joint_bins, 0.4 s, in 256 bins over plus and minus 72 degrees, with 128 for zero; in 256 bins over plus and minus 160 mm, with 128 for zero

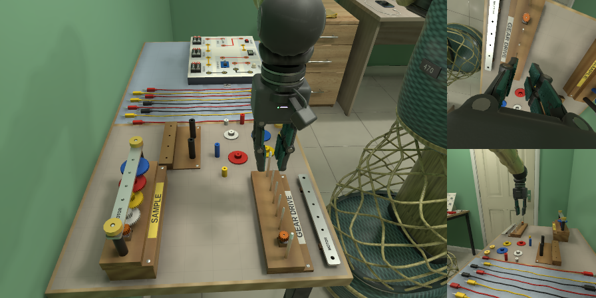R joints 112 8 73 96 -69 -75 -1, 660 198 144, 0 1 -100, 99 -13 0, 25. Torso joints 551. Camera 817 577 499, -14 -75 -65, -98 18 1

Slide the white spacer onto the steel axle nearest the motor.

129 144 124 140 124 130 124 57 128
